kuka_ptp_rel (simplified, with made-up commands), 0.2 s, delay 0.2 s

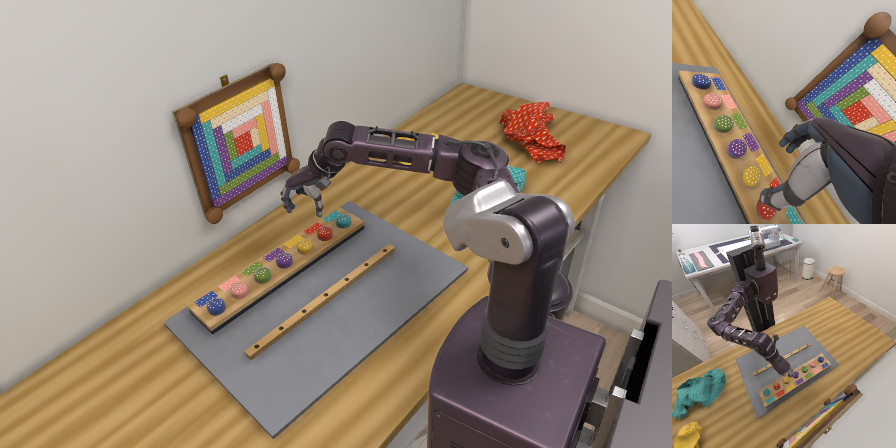R joints 95 60 -87 83 82 -62 15, 592 -313 164, 0 0 -100, 99 17 0, 55, tips 12 5 105, 20 73 106, 5 73 105, -8 34 55, -18 33 50. Torso joints 598. Base. Camera -37 399 881, 47 -62 -63, -83 -55 -9

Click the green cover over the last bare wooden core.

END
